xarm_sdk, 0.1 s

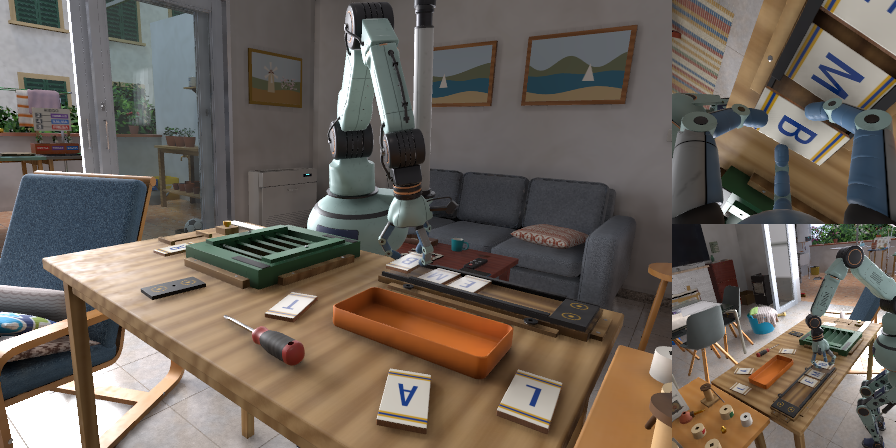R 276 316 45, -24 7 -97, 94 -22 -25, 50, tips 0 -28 134, 32 15 138, -32 15 137. Base. Camera 1191 591 319, -87 -45 -21, -47 88 3
arm.set_servo_cartesian([276.2, 315.6, 45.1, -165.6, -0.6, 76.7])
arm.set_gripper_position(298)
arm.move_thumb(0.0, -28.0, 134.5)
arm.move_index(32.3, 15.0, 137.7)
arm.move_middle(-31.9, 15.0, 137.4)
base.move(0.0, 0.0, 0.0)

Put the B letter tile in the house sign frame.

arm.set_servo_cartesian([276.2, 314.6, 38.1, -166.0, -0.6, 76.7])
arm.set_gripper_position(209)
arm.move_thumb(0.0, -27.9, 134.5)
arm.move_index(22.8, 13.2, 134.8)
arm.move_middle(-22.7, 13.1, 134.5)
